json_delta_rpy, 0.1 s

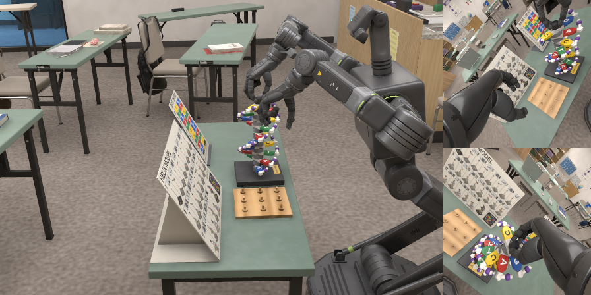R 460 -30 303, 1 0 -100, 98 21 1, 15, tips 16 31 124, 23 61 125, 6 61 124, -10 43 56, -22 42 51. L 419 239 315, -2 -3 -100, -87 50 0, 50, tips 15 -14 125, 24 -80 125, 6 -79 125, -10 -40 66, -22 -39 60. Base. Camera 553 1537 821, 2 -91 -41, -100 -1 -3

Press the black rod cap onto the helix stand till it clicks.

{"right": {"position": {"x": 0.3, "y": -0.1, "z": 3.0}, "grip": 0.00}, "left": {"position": {"x": 0.4, "y": 0.0, "z": -0.2}}}
